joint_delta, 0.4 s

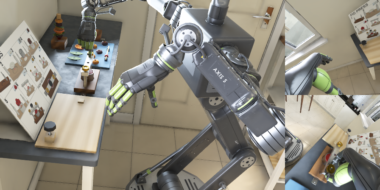R joints 107 76 -113 100 -56 64 119, 417 -325 119, -3 -2 -100, 25 97 -3, 15, tips 18 26 124, 15 68 126, 7 45 62, -10 43 56, -22 42 51. L joints 100 79 -61 116 87 -94 36, 407 358 325, 0 0 -100, -100 0 0, 96, tips 15 12 123, 21 -106 124, 4 -106 125, -13 -107 122, -28 -104 102. Torso joints 434. Base. Camera 613 987 806, -28 -78 -56, -96 26 13

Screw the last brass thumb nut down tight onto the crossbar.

R457382525363575712159507t500495500i501503500m500500503r500500501l500500500 B500500500
